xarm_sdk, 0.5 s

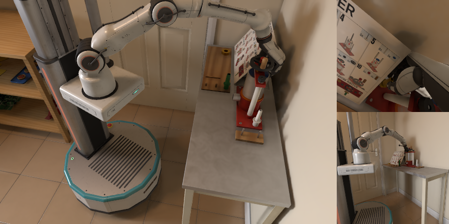R 662 538 871, -16 -7 -98, 90 41 -18, 10, tips 21 50 177, 34 83 178, 9 80 178, -14 58 89, -31 57 81. Base. Camera 827 -538 1594, -40 58 -71, 83 56 -1
arm.set_servo_cartesian([662.1, 537.9, 871.2, -169.7, 0.0, 114.4])
arm.set_gripper_position(62)
arm.move_thumb(21.1, 50.2, 177.0)
arm.move_index(34.1, 83.0, 177.9)
arm.move_middle(8.8, 79.9, 177.8)
arm.move_ring(-13.8, 58.3, 89.1)
arm.move_little(-30.6, 56.5, 80.7)
base.move(0.0, 0.0, 0.0)

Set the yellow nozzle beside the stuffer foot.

arm.set_servo_cartesian([662.3, 538.0, 862.0, -169.7, 0.0, 114.4])
arm.set_gripper_position(47)
arm.move_thumb(21.3, 51.6, 176.6)
arm.move_index(33.3, 80.7, 177.2)
arm.move_middle(8.8, 79.4, 177.8)
arm.move_ring(-13.7, 57.2, 90.7)
arm.move_little(-29.6, 56.3, 82.5)
base.move(0.0, -0.1, 0.0)
